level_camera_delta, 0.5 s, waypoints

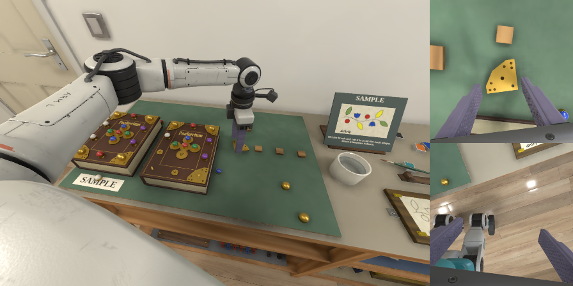R 385 182 -7, 0 100 0, 80 0 -60, 128. L 82 437 426, 0 100 0, 9 0 -100, 66. Base. Head 27 46. Camera 477, 0 72 69, 100 0 0

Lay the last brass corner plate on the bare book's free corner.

L500509500 B500500500
